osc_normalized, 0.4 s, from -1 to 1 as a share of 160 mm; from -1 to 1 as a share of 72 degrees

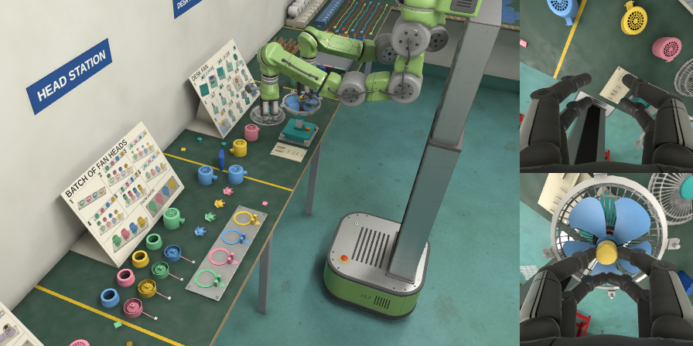R 453 -34 189, -4 2 -100, 65 -76 -4, 22, tips 18 -18 145, 18 19 145, -18 5 140, -18 -5 140. L 526 215 219, 0 0 -100, 50 -87 0, 39, tips 18 28 146, 18 -27 147, -18 -28 146, -18 28 147. Base. Camera 3 1636 1197, 28 -72 -64, -92 -38 3

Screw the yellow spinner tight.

[-0.020, 0.063, -0.003, 0.001, -0.003, -0.504, 0.90, 0.000, -0.012, 0.014, 0.000, 0.022, 0.022, 0.000, 0.025, 0.027, 0.000, -0.025, 0.027, 0.000, 0.000, 0.000, 0.000, 0.000, 0.000, 0.38, 0.000, 0.000, 0.000, 0.000, 0.000, 0.000, 0.000, 0.000, 0.000, 0.000, 0.000, 0.000, 0.000, 0.000, 0.000]
